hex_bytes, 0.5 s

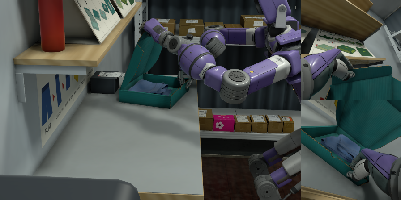R 160 617 1976, -10 99 3, -96 -10 26, 0, tips 16 40 123, 21 52 124, 6 51 125, -13 49 122. L -9 357 1894, -38 38 84, 54 83 -13, 0, tips 15 -40 124, 20 -53 126, 5 -51 124, -12 -48 120. Base. Camera 655, 0 33 94, 100 -1 0

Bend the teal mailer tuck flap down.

800800800800800800FFF8008008008008008008008008008008008007EF82E80DA6E833A2FFFF800800800800800800800800800800800800800800800
